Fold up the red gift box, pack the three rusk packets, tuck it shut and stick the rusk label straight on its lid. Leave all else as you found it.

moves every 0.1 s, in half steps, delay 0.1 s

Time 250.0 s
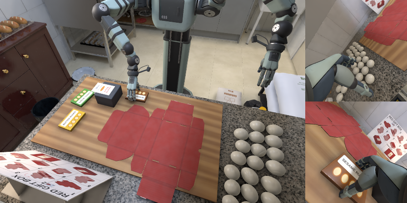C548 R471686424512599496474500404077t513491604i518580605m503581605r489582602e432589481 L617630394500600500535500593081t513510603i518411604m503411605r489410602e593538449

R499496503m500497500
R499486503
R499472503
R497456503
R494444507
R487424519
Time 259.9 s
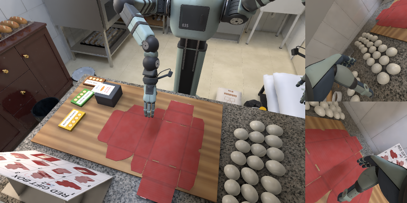C548 R496655375501599510487510401080t513485601i518593602m503594603r489594600e468569446 L649631369500600500532500595081t513510603i518411604m503411605r489410602e622538423

hold
Lt500501500i500498500
Lt500507497i500492496m500495498r500498499
Lt500514493i500486492m500490494r500492496
Lt499517489i500481487m500482488r500488493
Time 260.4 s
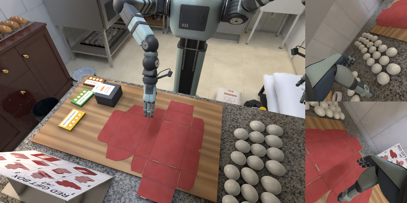C548 R496655375501599510487510401080t513485601i518593602m503594603r489594600e468569446 L649630369500600500532500595081t513513602i518409603m503408604r489409602e622538423

Lt499515488i500485489m500486490r500482487
Li500490491m500491493
Lt501504495i500495495m500494495
Lt501502498r500496497
hold
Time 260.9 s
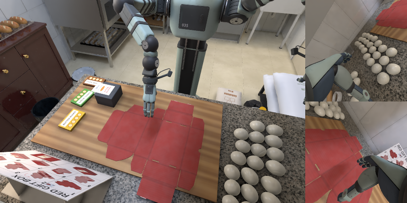C548 R496655375501599510487510401080t513485601i518593602m503594603r489594600e468569446 L648630369500600500532500595081t512531589i518390590m503391592r489390589e622538423

hold
L494502500
L488510496502500499500
L481518491504500498500e492506492
L473526487506498498500e492506492
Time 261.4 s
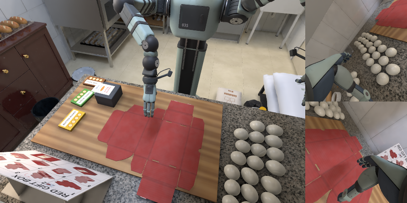C548 R496655375501599510487510401080t513485601i518593602m503594603r489594600e468569446 L646633368500600502532498595081t513531589i518390590m503389591r489389588e621539422

L464532487507498497500e488508488
L455538486507500495500e482512484
L448544485508500494500e480514482
L440548486508498494500e480516482
L432552487508500494500e477518481
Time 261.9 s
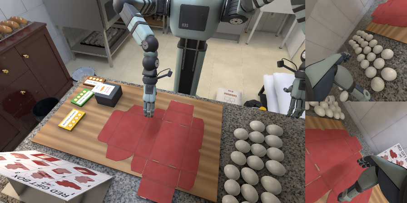C548 R496655375501599510487510401080t513485601i518593602m503594603r489594600e468569446 L634644363504599510530490595081t513531589i518390590m503389591r489389588e617542418

L423554491510500492500e474520478
L415554494509500490500e470522480
L409552501509502490500e470522480
L404552510509502490500e470524480
L400548515507502491500e466524482
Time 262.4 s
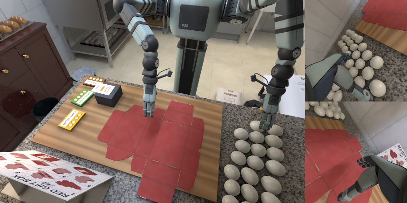C548 R496655375501599510487510401080t513485601i518593602m503594603r489594600e468569446 L614658362512598518530480593081t513531589i518390590m503389591r489389588e612546414

L398542521504504490500e466526482
L397534528504504490500e467526483
L396526532504504490500e466526486
L399520538502506490500e467526488
L402512541499506492500e469524489
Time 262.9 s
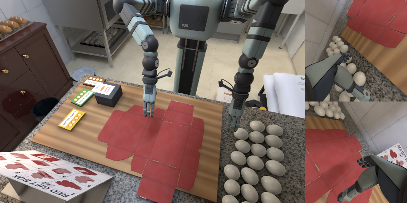C548 R496655375501599510487510401080t513485601i518593602m503594603r489594600e468569446 L583669370522595522531472591081t513531589i518390590m503389591r489389588e601553410

L407504543499506492500e469524489
L414496544497506493500e470524491
L423490543496506495500e474522494
L429484543497506497500e476520495
L436480540497504497500e478520494
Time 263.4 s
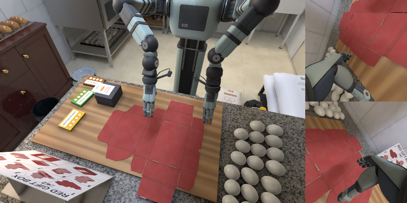C548 R495655375501599510487510401080t513485601i518593602m503594603r489594600e468569446 L563668381528594518534472590081t513531589i518390590m503389591r489389588e595557408

L446480536497504497500e479518496
L455480532495504498500e481516497
L460478528e486514497
L467480525498502501500e488512498
L477484518498502501500e491510499
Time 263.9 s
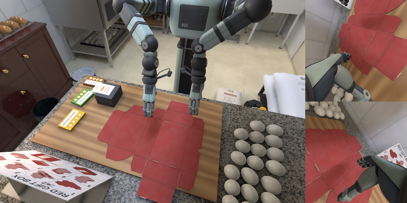C548 R495655375501599510487510401080t513485601i518593602m503594603r489594600e468569446 L549662389530594514537475590081t513531589i518390590m503389591r489389588e590562407

L485486515497502499500e493508499
L491490510e495506498
L496496506498500501500
hold
hold
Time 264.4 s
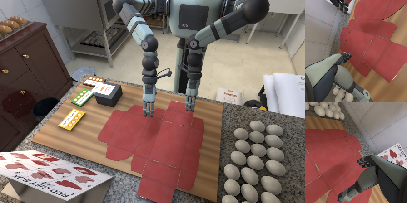C548 R495655375501599510487510401080t513485601i518593602m503594603r489594600e468569446 L546660391530595512537477590081t513531589i518390590m503389591r489389588e589562407

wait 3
L503496503
hold
L501498502
hold
hold
R509524481500500504500t500502501i500498501m500497501r500497501 L502516506t500498502i500503503m500502502r500503502
R516548461502502510500t500506503i500495503m500494502r500494502 L504534509t500495505i500507505m500506505r500506505
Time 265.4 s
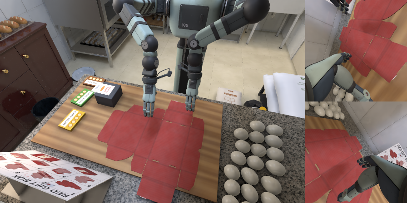C548 R496657374500600510486510401080t513485601i518593602m503594603r489594600e470570445 L546661392530595512537477590081t513531589i518390590m503390591r489389588e588563407

R520558455503502512500t500509503i500492503m500490502r500491502 L505540507t500491507i500510507m500509507r500510507
R521554457500502511500t500511502i500490502m500489501r500489501 L505538507t500489508i500511508m500511508r500511508
R517550463500502511500t500511501i500489501m500489500r500489500 L504534509i500511508m500511508r500512508
R515544468500502511500t500510500m500495500r500495500 L504532509t500494504i500511507m500511507r500511507
R511540474501502513500t500498499i500494500m500495500r500495500 L503530507t500496502i500506503m500505503r500505503
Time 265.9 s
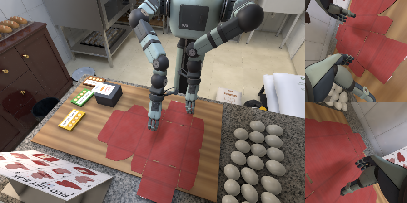C548 R500671362490599512483511402068t513499604i517580605m503580605r489580602e488583435 L547672393530595512537476590081t513519599i518405601m503404602r489405599e586570406

R510538478501502513500t500486496m500496500 L502528506t500495503i500506503m500506503r500505503
R508534484500502511500t500485496r500497500 L502526506t500494503
R506532489500502511500t499492498 L502524504m500502500
R502526495501502508500t500502501r500499500 L502522504t500485503i500512503m500508501
R503522501500500504500t500508503 L501520502t500498501i500501500m500501500
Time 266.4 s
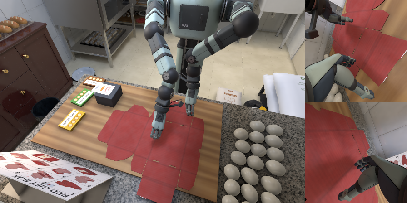C548 R502680357481597514481510402076t513487602i517576605m503576605r489577602e500594433 L548678394530595512537476590081t513512602i518411604m503410604r489409602e584574405

R502518504499500503500t500511502 L499520503t500490502i500505501m500503501
R500516504 L499518503500502500500t500505499i500494498m500497500
R498514505t500507500 L499514503i500496499
R500510504t500505500 L499512503
R500506504i500497500m500499500
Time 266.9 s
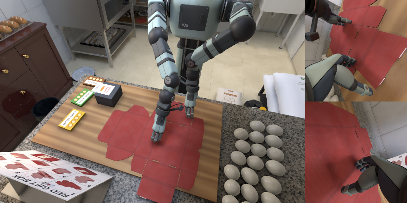C548 R502685357480597514480510402063t513500604i517576605m503576605r489576602e505600434 L548683394530595512538476589081t513509603i518411604m503411605r489410602e583578405

Rt500503500i500499500m500500501
L501500502
Rt500501500i501500501
hold
Rm500500499
L501502502
R500504504 L501504502
R504506509502498499500 L509506501e511510495
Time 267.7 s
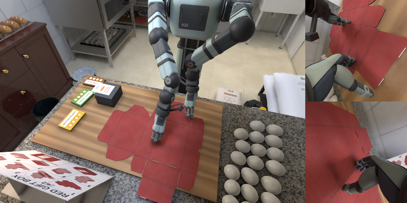C548 R502685357480597513480509402060t513503604i517575606m503576605r489576602e505601434 L547684394530595512538477590081t513511603i517411604m503410605r489410602e583579405

R510506518502492499500 L525506498502504499500i501500500
R517506525504490498500i501500500 L542504496502506499500
R524504531504488500500 L556504494502506499500
R528504536504486500500i502496500 L559504495504506498500i499503501
R524504536504488498500i502495500 L552504496503508497500i499504501
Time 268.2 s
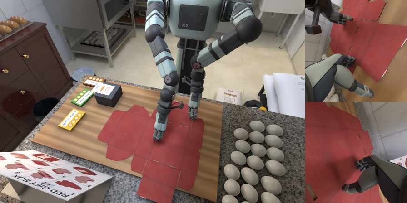C548 R505686361478597512488509401062t513503604i517579605m503576605r489576602e499595434 L556684393530595510542478588081t513511603i519408603m503410605r489410602e593577402

R519502535504488498500i502495500 L546504496501508497500i499504501
R515504535504486500500i501495500e476488504 L544504497501506497500i499505502
R514504533504488500500 L540504498504506498500i499505502
R513504536504488500500i501497501 L536504498504506498500i499506502e542502498
R510502530504490498500 L530504498503506497500
